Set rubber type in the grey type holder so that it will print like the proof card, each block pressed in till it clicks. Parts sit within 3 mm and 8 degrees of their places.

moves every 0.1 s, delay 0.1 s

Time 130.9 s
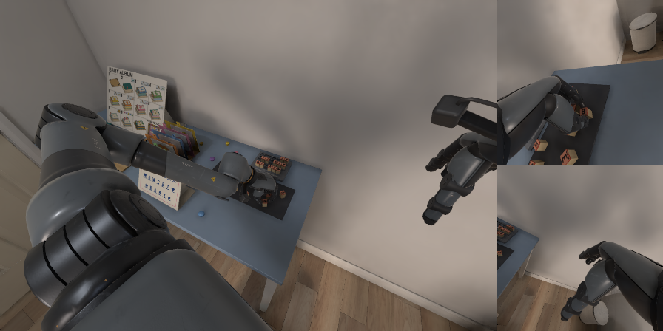C546 R573560298500600500565500576096t517487622i529606623m506607625r482607621e616526213 L516646353500600500406500466004t517468623i525439625m506456574r487460567e415555330

L501483500t503472488i498526487m500500497
L501477500t503476490i498523489m500500497r500500497
L500475502500499500500t505477491m500500497r500500497
L500479512500492500500t507479492i498522490m500500497r500500497
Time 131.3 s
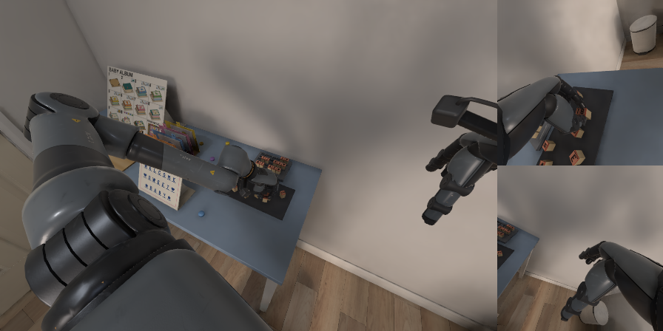C546 R573560298500600500565500576096t517487622i529606623m506607625r482607621e616525213 L516637353500600500406500466000t513464622i525441624m506456571r487460563e415547329

L502486523500483500500t507481493i498521491m500500497r500500497
L502494534500475500500t507482494i498519492m500500497r500500497e505508505
L503499542500469500500t507483495i498517493m500500497
L503501545501467501500t507485495i499516493m500500497r500499497
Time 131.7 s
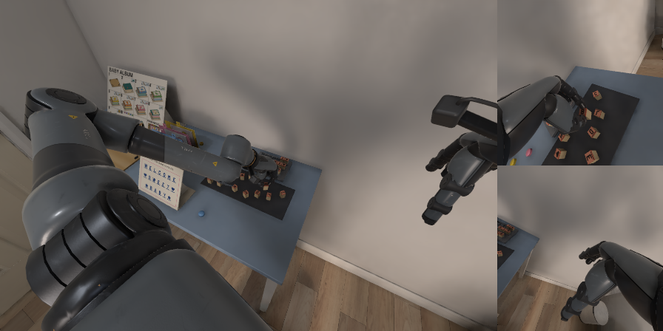C546 R573560298500600500565500576096t517487622i529606623m506607625r482607621e616525213 L517633367500600499423500436000t514465622i525441624m506456567r487460559e417550331

L503501545501466501500t507486495i499515494m500500497
L503500545501466500500t506487496i499513495m500499498
L503500544501467500500m500499498r500499499
L503502537501472501500t504487496
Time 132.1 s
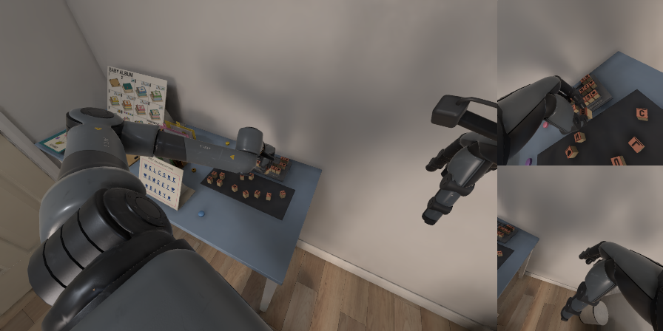C546 R573560298500600500565500576096t517487622i529606623m506607625r482607621e616525213 L518633386501600499464500407002t517466623i525441624m506455564r487458557e424562336

L502504529501479501500r500499499
L501505519501488500500
L501506511
L500504504
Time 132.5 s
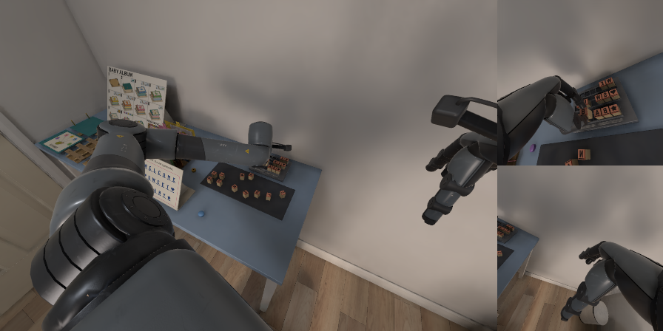C546 R573560298500600500565500576096t517487622i529606623m506607625r482607621e616525212 L519635396500600500484500401002t517467623i525441624m506455563r486457556e431569338

L500502501
Le501498501
Lt503486495
hold
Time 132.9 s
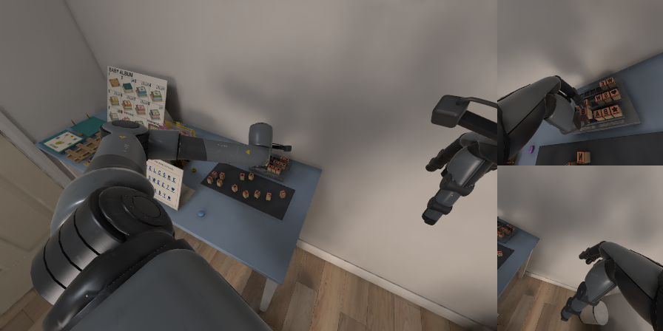C546 R573560298500600500565500576096t517487622i529606623m506607625r482607621e616526213 L519636396500600500484500401002t517466623i525441624m506455563r486457556e431569338

hold
L499502499501499500500t504485495i499515494
L498504499501498499500
L499508499501498499500
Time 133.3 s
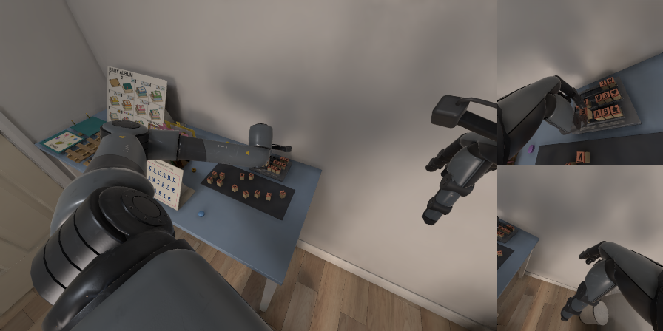C546 R573560298500600500565500576096t517487622i529606623m506607625r482607621e616526213 L518637396501600501485501401002t516466623i525441624m506455563r486457556e431569338

L500511500
L500512499
L500510500
L500508500
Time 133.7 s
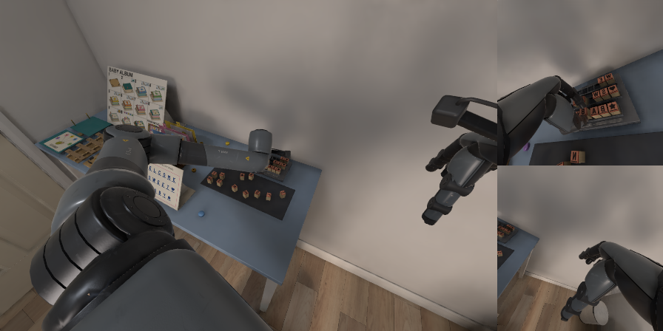C546 R573560298500600500565500576096t517487622i529606623m506607625r482607621e616526213 L518642396501600502486502401002t516466623i525441624m506455563r486457556e431572338

L500506500
L500504500
hold
hold
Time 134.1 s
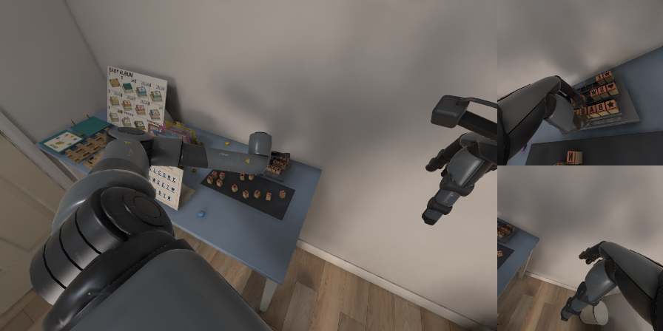C546 R573560298500600500565500576096t517487622i529606623m506607625r482607621e616526213 L519643396501600502486502401002t517466623i525441624m506455563r486457556e432573338

Lt502492498i499508497
Lt500501500i500501500
Li500499500
Lt500501500i500498500
Lt500501500i500498500
